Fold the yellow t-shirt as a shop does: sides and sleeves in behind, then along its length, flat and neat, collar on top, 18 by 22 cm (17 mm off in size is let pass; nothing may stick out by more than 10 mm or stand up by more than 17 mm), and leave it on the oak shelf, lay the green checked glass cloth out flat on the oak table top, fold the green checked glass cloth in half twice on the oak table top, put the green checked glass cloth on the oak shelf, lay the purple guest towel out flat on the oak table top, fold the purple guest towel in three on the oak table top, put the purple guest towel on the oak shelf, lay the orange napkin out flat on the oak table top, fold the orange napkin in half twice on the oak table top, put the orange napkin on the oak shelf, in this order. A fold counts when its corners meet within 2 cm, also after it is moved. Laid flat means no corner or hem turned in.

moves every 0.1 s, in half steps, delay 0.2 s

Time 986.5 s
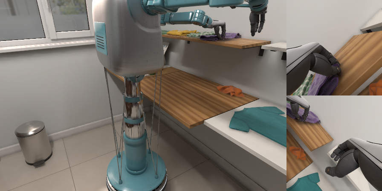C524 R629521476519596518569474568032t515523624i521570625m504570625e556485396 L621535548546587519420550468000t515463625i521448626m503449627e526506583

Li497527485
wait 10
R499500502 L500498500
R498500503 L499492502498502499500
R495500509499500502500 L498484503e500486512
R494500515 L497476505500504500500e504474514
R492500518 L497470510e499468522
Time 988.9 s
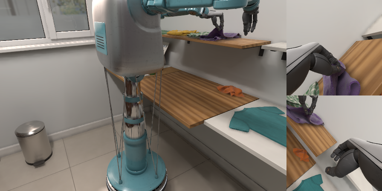C524 R625521485516597516569477569032t515523624i521570625m504570625e561486399 L618521555547587512415549480000t516462625i522448626m503451626e523496596

R489500524499500502500 L491476527499516502500
R491500525 L490478529498516503500
R490500526497500501500 L489480531500516504500
R489500528497500501500 L489482531500516504500
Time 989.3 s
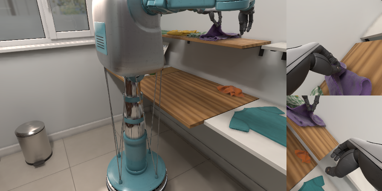C524 R622521490516597516569477569032t515523624i521570625m504570625e563487401 L616516560546588506412547489000t517462625i522448626m503451626e519493604

R489500528499500502500 L490484534500516504500
R489500528499500502500 L490484534501516503500
R489500528498500503500 L490484534501516503500
R489500528 L490486534500518504500
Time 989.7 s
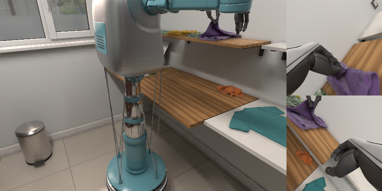C524 R620521496515598515569479569032t515523624i521570625m504570625e567488405 L614512567544590500410544500000t517462625i522448626m503451626e514491611

R488500530499500502500 L490486534500518504500
R487500532 L487490534500518504500
R486500533 L487492534500520504500
R486500533497500501500 L486492536500520504500
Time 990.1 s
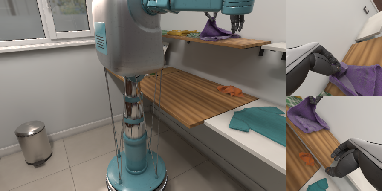C524 R617521502513598514570481569032t515523624i521570625m504570625e571490409 L612509574542591495410542512000t517462625i522448626m503452626e509488617

R487500532 L487494534501520505500
R488500530 L488496533501518505500
R490500526 L491496527501516503500
R492500518499500502500 L494498519501512503500
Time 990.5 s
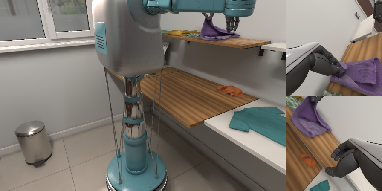C524 R614521509513598512570482570032t515523624i521570625m504570625e576491415 L609508581537592490411538525000t517462625i522448626m503452625e505486621

R496500511 L497498510502508501500
L498498503
R500500500 Li496528485
hold
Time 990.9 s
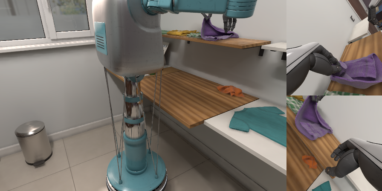C524 R613521513512599512570483570032t515523624i521570625m504570625e578492419 L608507585535593487413537532000t517462625i522448626m503452625e504486623

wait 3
R498500508t500502500i500499500 L499500502
R495500518t501507498i500496499m500498499
R490500534498502503500t500502500i500499500m500499500e520496534 L499502506500502500500
R488500546497502505500t500507498i500496499m500497499 L498502508
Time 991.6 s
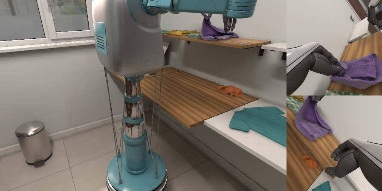C524 R613521513512599512570483570032t515523624i521570625m504570625e579492419 L607507585535593488413537532000t517462625i522448626m503452625e503486623

R485500554495502504500t501511498i500493499m500496499 L497502510
R485500554496502502500t500499500i500500501m500500501 L496502507499502502500
R485500554496502502500t499493502i500503501m500502501 L496500507
R485500554496502502500t499491502 L496500507500502500500
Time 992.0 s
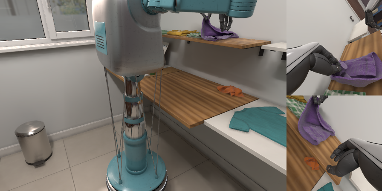C524 R610521522510599510571486569020t516531623i521565624m504567624e584492429 L607507586535593487413537533000t517462625i522448626m503452625e503487623

R486500552495502504500 L498500508
R486502552497502505500 L498502508500504500500
R490504554497504505500 L498502508500504500500
R496506555495504504500 L496502507
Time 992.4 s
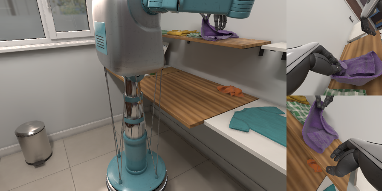C524 R607521533507600507572490568028t515525624i521568625m504569625e588492442 L606507588535593486414537534000t517462625i522448626m503452625e502487624

R499508555495504504500 L497502510500502500500
R499510555495504504500e504494562 L497502510500504500500
R502510554497506505500e501492558 L497502510
R502510554497506505500 L497502510500502500500
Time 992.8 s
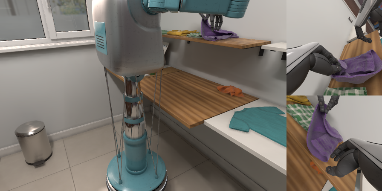C524 R606522545504600503575495566029t515525624i521568625m504569625e590492456 L605508589534593486414537536000t517462625i522448626m503452625e501488624

R499510555494504506500 L497502510500502500500
R499510555494504506500 L495502509500504500500
R500512553497504505500 L495502509
R500518548498504503500 L496502507500502500500
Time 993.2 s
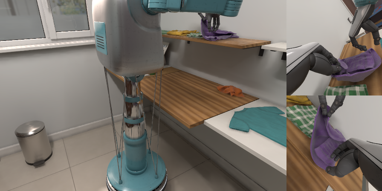C524 R606524556499600499577501564029t515525624i521568625m504569625e590491469 L605508591534593485415537538000t518462625i522448626m503452625e501489625

R499528538 L498502503500502500500
R498536529
R499532518500500500500
R499522511
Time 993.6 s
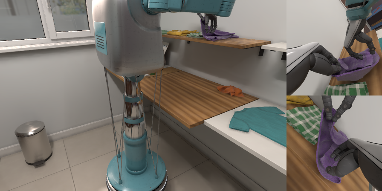C524 R605528567496600497579505561029t515525624i521568625m504569625e588492480 L604509593534593484416537539000t518462625i522448626m503452625e500490625

R500510504
hold
hold
R500500500 L500502500
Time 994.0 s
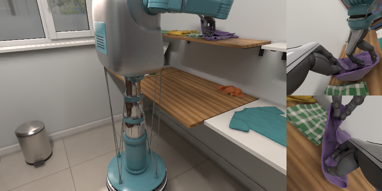C524 R605533569496600497579505561029t515525624i521568625m504569625e587495483 L604509593534593484416537539000t518462625i522448626m503452625e500490625

L499504502
L499510502500498500500
L496514502
L495518501500498500500
L495518501500496500500
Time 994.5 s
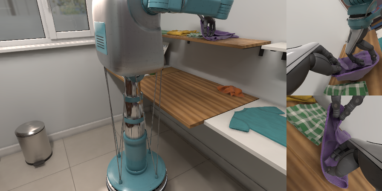C524 R605533569496600497579505561029t515525624i521568625m504569625e587495483 L604510593534593484416537539000t518462625i522448626m503452625e500490625

L496520502500496500500
L495522504500496500500
L495520504
L496516502500498500500e493498505
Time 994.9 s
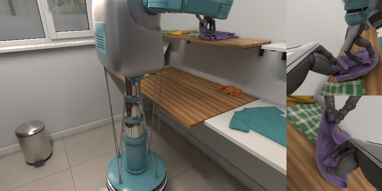C524 R605533569496600497579505561029t515525624i521568625m504569625e587495483 L603514593534593485415538537000t518462625i522448626m503452625e498492626

L497510501e495494504
L497504501e496500502
L500502500
hold
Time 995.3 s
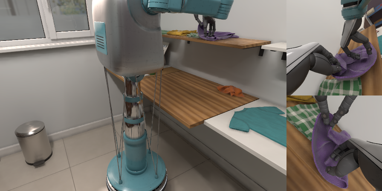C524 R605533569496600497579505561029t515525624i521568625m504569625e587495483 L602517594535593486414538535000t517462625i522448626m503452625e496492627

hold
hold
R500502500
hold
R502506501
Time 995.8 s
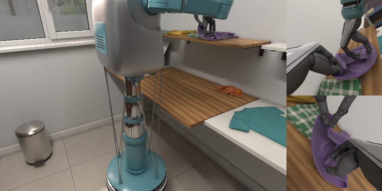C524 R605533569496600497579505561029t515525624i521568625m504569625e587495483 L602517594535593486414537535000t517462625i522448626m503452625e496493627

R502510501
R502512501
R502512501
R502510501
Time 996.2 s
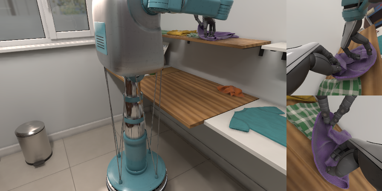C524 R605535569496600497579505561029t515525624i521568625m504569625e586495483 L602517594535593486414537535000t518462625i522448626m503452625e496493627

R502510501
R503508499i500501500
R503508499
hold
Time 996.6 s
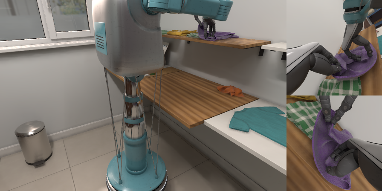C524 R606536570496600497579505562028t515525624i521568625m504568625e586496483 L602517594535593486414538535000t518462625i522448626m503452625e496493627

Ri501502501
Ri501503501m500502501
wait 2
Ri500504501m500503502
hold
R500508500500500500500
R500508500501500498500i500504501
R501508498501500498500m500503501
R501508498501500498500i501504501
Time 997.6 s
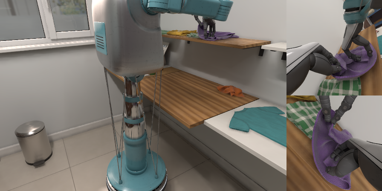C524 R606536570497600498579504562028t515525624i521568625m504568625e586496483 L602517594535593486414538535000t518462625i522448626m503452625e496493627

Ri501504501m500504501
R500508500500502500500
hold
Ri500504500
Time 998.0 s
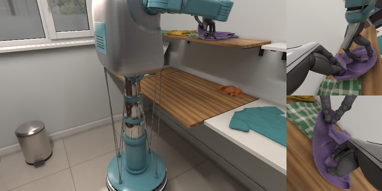C524 R606536569499600499579501562029t515525624i521569626m504569625e587497482 L602517594535593486414538535000t518462625i522448626m503452625e496493627

hold
hold
R503508502t500503500i500499500m499499500
R505508503t500505500i500496500m500495500
R507506504i500496500
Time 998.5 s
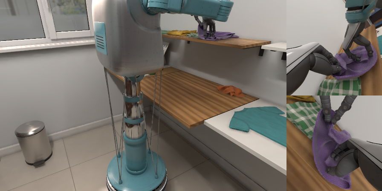C524 R606536570499600500579501561030t515525624i521570625m504569625e587497482 L602517594535593486414538535000t518462625i522448626m503452625e496493627

R505506503t500504500i500496500m500496500
R505506503t500504500i500496500m500496500
R505504503t500504500i500497500m500496500
R505502503t500504500i500497501
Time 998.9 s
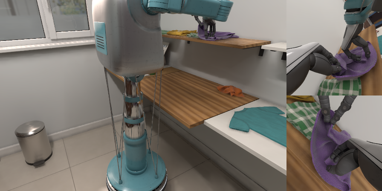C524 R607537570499600499579501561019t515530624i521564625m504563625e586497482 L602517594535593486414538535000t518462625i522448626m503452625e496493627

R505502503t500505500i500497501m500496501
R505500503t500505500i500496501
R505500503t500505500i500495500m500496501
R505500503t500506500i500494500m500495500
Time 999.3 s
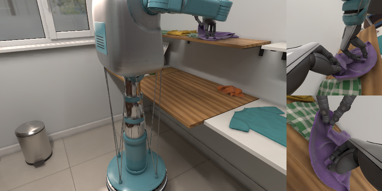C524 R608536571499600499579501561010t515534625i521559626m504559625e586497483 L602517594535593486414538535000t517462625i522448626m503452625e496493627

R503500502t500506500i500493500m500495500
Rt500508499i500493499m500494500
Rt500503499i500491498m500494500
Ri500495498m500493499
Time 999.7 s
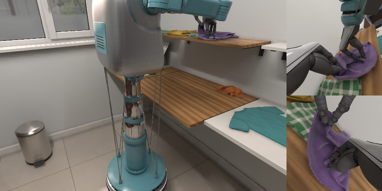C524 R609536572499600499579502561004t515535626i521555627m504554626e586496484 L602517594535593486414538535000t518462625i522448626m503452625e496493627

Rt501514496i499491497m500496497
Rt502530489i498483493m500492495
Rt505542480i497475487m501488492
R498502499t506544477i498471485m501486492
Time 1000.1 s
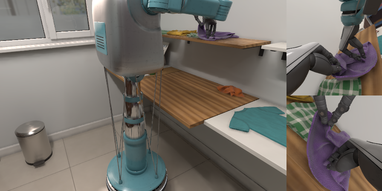C524 R609536572499600499579502561002t515535626i521553626m504551626e586496484 L602517594535593486414538535000t518462625i522448626m503452625e496493627

R498500499501500498500
R498496499e503492495
R497492501502498497500i497471485
R496488500503498495500
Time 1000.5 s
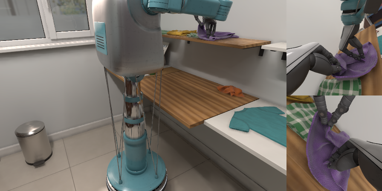C524 R609535572499600500579501561000t515537626i521553626m506551626e586496484 L602517594535593486414538535000t518462625i522448626m503452625e496493627

R497486498503500495500
R498484499504502498500
R498486499504500498500
R498492499
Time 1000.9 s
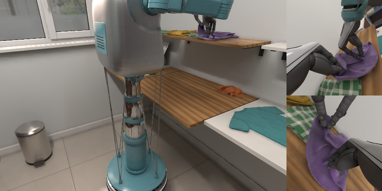C524 R608533571503600502579497561000t515537626i522553626m506551626e587495482 L602517594535593486414538535000t518462625i522448626m503452625e496493627

R498496499501500498500
hold
R499498502
hold
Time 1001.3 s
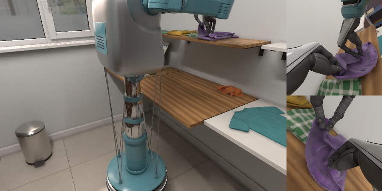C524 R608531571504600503579495561000t515537626i522553626m506551626e587494482 L602517594535593486414538535000t518462625i522448626m503452625e496493627

R500500500
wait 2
R497500501
R494500503502500501500
R490500506503500502500
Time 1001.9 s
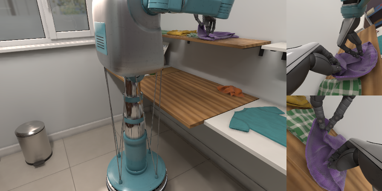C524 R608531571504600503579495561000t515537626i522553626m506551626e587494482 L602517594535593486414538535000t518462625i522448626m503452625e496493627

R489500507503500502500
R487500506502498504500
R486500508504498505500
R486500508505500503500
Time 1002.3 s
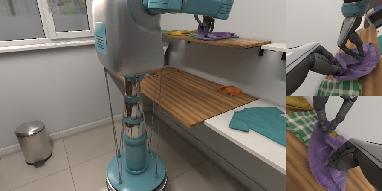C524 R606531573503600505579495561000t515537626i522553626m506551626e587495482 L602517594535593486414538535000t517462625i522448626m503452625e496493627

R487502506505500503500
R487502506
R488502505502500504500
R491506504
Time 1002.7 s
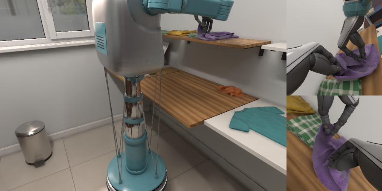C524 R603531574500600509579495561000t515538626i522553626m506551626e587496482 L602517594535593486414538535000t517462625i522448626m503452625e496493627

R495512501500500500500
R497514501498500496500
R497514501
R497512501497500498500
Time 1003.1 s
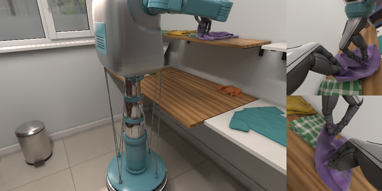C524 R601533575499600509579495561000t515538626i522553626m506551626e586497483 L602517594535593486414538535000t517462625i522448626m503452625e496493627

R500510500
hold
hold
hold
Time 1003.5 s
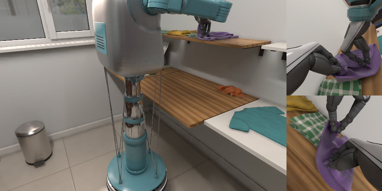C524 R601535575501600507579495561000t515537626i522553626m506551626e586498483 L602517594535593486414538535000t517462625i522448626m503452625e496493627

R501498498502500501500
R502492497
R505486496502500504500
R506480494506500506500
R506478494507500504500
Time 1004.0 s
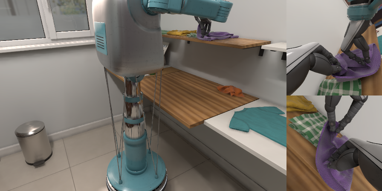C524 R601534575500600508579495561000t515537626i522553626m506551626e586498483 L602517594535593486414538535000t518462625i522448626m503452625e496493627

R506478494507498504500
R505478496506498506500
R504478498504500505500
R503478499505500503500e503488495
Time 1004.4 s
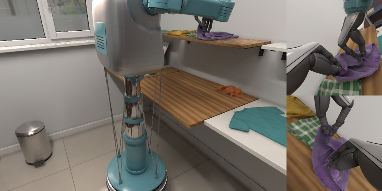C524 R602529574497599513579495562000t515538626i522553626m506551626e587497480 L602517594535593486414538535000t517462625i522448626m503452625e496493627

R500478500505500503500e503486495
R498478499504500505500
R500478500504500505500
R500482500504500505500
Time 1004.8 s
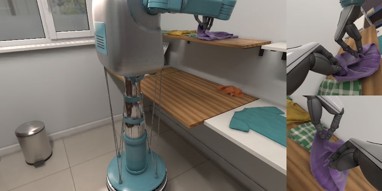C524 R602525574494598517579495561000t515538626i522553626m506551626e588495478 L602517594535593486414538535000t517462625i522448626m503452625e496493627

R500488500503500502500
R500494500
hold
hold
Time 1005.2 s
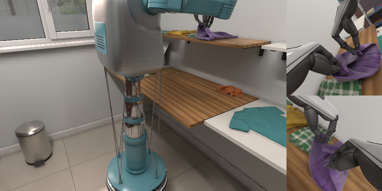C524 R602521574491598519579495561000t515538626i522553626m506551626e588494478 L602517594535593486414537535000t517462625i522448626m503452625e496493627

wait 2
R497504501502500501500
R496508502
R495512504502500501500
R494516506
R493516508502498504500
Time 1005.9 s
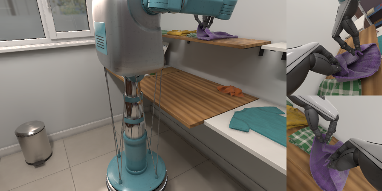C524 R602522574491598520579495561000t515538626i522553626m506551626e588494478 L602517594535593486414538535000t517462625i522448626m503452625e496493627

R493516508
R494518506503500502500
R494520506
R497518505
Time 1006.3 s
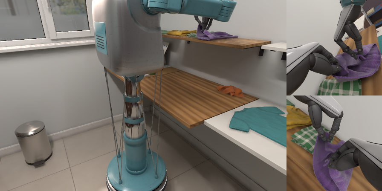C524 R600525575489597521579495562000t515538626i522553626m506551626e588497478 L602517594535593486414538535000t517462625i522448626m503452625e496493627

R497518505
R497520505498500499500
R495520504497500498500
R497518505495500497500
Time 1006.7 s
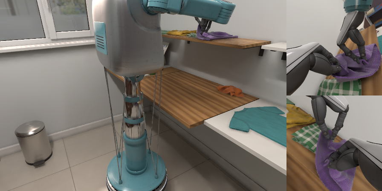C524 R600529577489597522579495561000t515538626i522553626m506551626e587499478 L602517594535593486414538535000t517462625i522448626m503452625e496493627

R498518503494500494500
R499514502494500494500
R500510500495500497500
R500506500
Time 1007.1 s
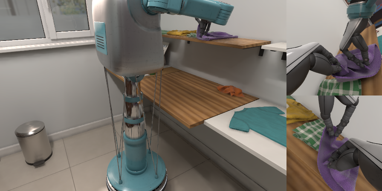C524 R599534577492598519579495561000t515538626i522553626m506551626e586500480 L602517594535593486414537535000t517462625i522448626m503452625e496493627

hold
hold
hold
R497500498497500501500t505538480i497475487m499489493
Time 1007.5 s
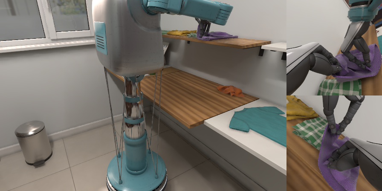C524 R599535577493598517579495562000t515538626i522553626m506551626e586501481 L602517594535593486414538535000t518462625i522448626m503452625e496493627

R495500497495500504500t502519491i498491495m499500497
R495500497493500505500t500496498i499509499m498514500
R497500498493500505500t500487499i500516500m499513499
R495502497494500506500t501484500i500516499m499516500
R496500495494500506500t500488500m500508500
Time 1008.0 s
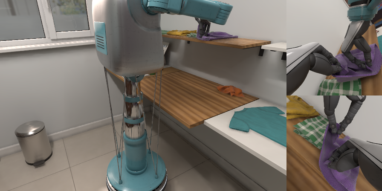C524 R598535577491599514579499562002t515538624i521555626m505555625e586500482 L602517594535593486414538535000t518462625i522448626m503452625e496493627

R496498495493500505500t500496500i500503499
R495498497494500503500i500499500
R495498497495500504500
R497498498495500504500
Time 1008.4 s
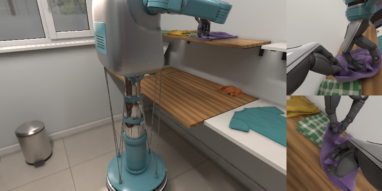C524 R597535576487599509579505562031t515524624i521570625m504569625e586499484 L602517594535593486414537535000t517462625i522448626m503452625e496493627

R497498498
hold
hold
hold
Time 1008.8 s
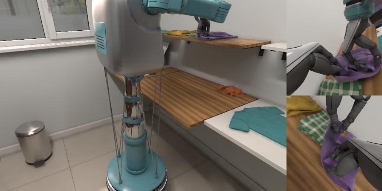C524 R596535575484599506578509561030t515524624i521569625m504569625e585498485 L602517594535593486414538535000t517462625i522448626m503452625e496493627

R503496499
R504490498
R502480497
R503474495e504482498
R507476492498500499500e505478496
